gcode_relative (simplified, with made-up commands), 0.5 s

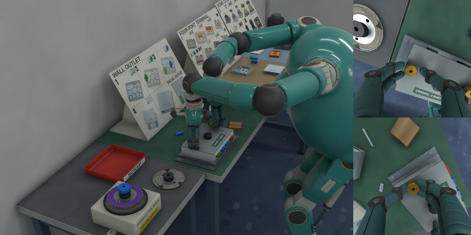R 423 211 69, 2 -1 -100, -67 74 -2, 17, tips 0 -17 146, 12 17 146, -12 17 146. L 468 355 71, 0 1 -100, 4 -100 -1, 30, tips 0 24 146, 12 -23 147, -12 -23 147. Base. Camera 231 1688 955, 19 -85 -50, -98 -19 -5

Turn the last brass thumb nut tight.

T1 G91 G1 X-1.6 Y-0.7 Z-0.1 A0.6 B0.1 C-56.6 S1.6
T2 G91 G1 X1.9 Y0.8 Z-0.3 A-0.5 B-0.1 C56.6 S30.2
